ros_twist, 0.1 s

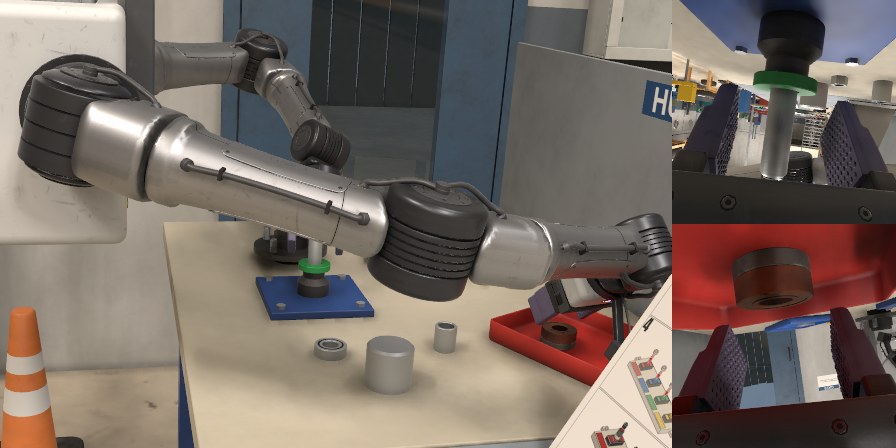R 655 -167 58, -16 72 -67, -98 -21 0, 60. L 362 48 85, -16 -73 -67, 98 -21 0, 60. Base. Camera 89 -1163 471, 23 93 -28, 97 -23 6

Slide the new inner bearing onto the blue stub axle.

right_twist: {linear: {x: -0.046, y: -0.002, z: 0.150}, angular: {x: -0.18, y: -0.05, z: 0.32}}
right_gripper: {position: 0.060}
left_twist: {linear: {x: 0.083, y: 0.149, z: 0.060}, angular: {x: 0.00, y: 0.00, z: 0.00}}
left_gripper: {position: 0.060}
cmd_vel: {linear: {x: 0.000, y: 0.000}, angular: {z: 0.00}}
